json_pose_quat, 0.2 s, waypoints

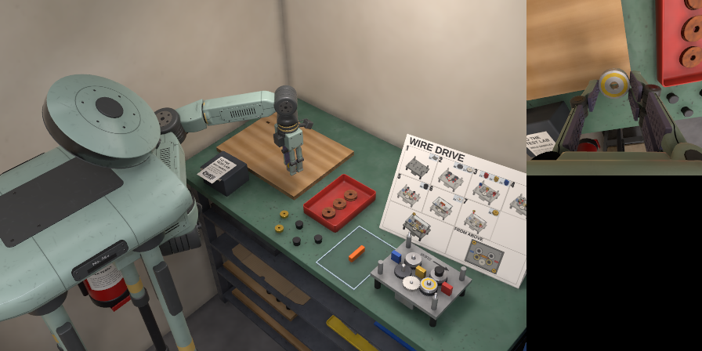R 699 95 117, 0 0 -100, -14 -99 0, 42. Camera -168 -1031 1335, 42 62 -66, 77 -63 -10
{"arm": {"position": [0.699, 0.095, 0.117], "rotation": [0.002, -0.998, 0.070, 0.000], "gripper": 0.042}}

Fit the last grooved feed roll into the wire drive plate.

{"arm": {"position": [0.694, 0.039, 0.125], "rotation": [-0.001, -0.998, 0.070, -0.001], "gripper": 0.033}}
